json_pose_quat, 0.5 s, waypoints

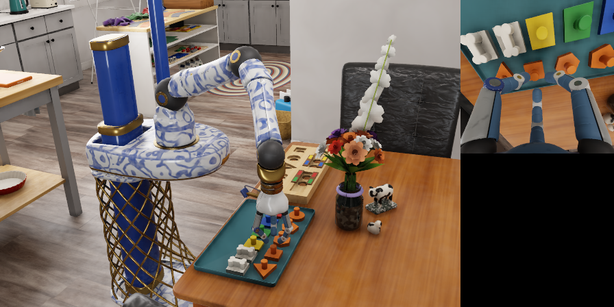R 516 -285 803, 0 2 -100, 67 74 1, 28, tips 0 -22 147, 20 12 147, -19 11 147. Base. Camera 943 -1432 1604, -39 83 -41, 91 40 -6
{"arm": {"position": [0.516, -0.285, 0.803], "rotation": [0.004, -0.360, -0.933, -0.007], "gripper": 0.028, "thumb": [0.000, -0.022, 0.147], "index": [0.020, 0.012, 0.147], "middle": [-0.019, 0.011, 0.147]}, "base": [0.000, 0.000, 0.000]}

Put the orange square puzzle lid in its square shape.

{"arm": {"position": [0.517, -0.290, 0.791], "rotation": [0.000, -0.361, -0.933, -0.006], "index": [0.019, 0.011, 0.147]}}
